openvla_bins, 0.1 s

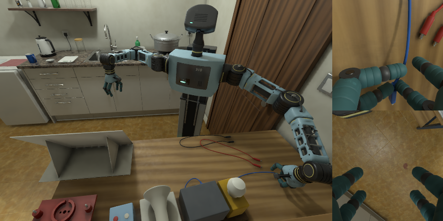R -358 -132 1025, -2 79 61, -56 49 -66, 64, tips 19 -40 131, 19 40 131, -19 40 131, -19 -39 131. L 533 316 694, 7 48 87, -1 -88 48, 11, tips 19 40 131, 19 13 111, -19 1 124, -19 17 131. Base. Camera 697, 2 -79 -61

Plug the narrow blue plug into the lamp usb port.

128 128 128 128 128 128 146 128 128 128 128 128 128 128 128 128 128 128 128 128 128 128 128 128 128 23 128 128 128 128 128 128 128 128 128 128 128 128 128 128 128
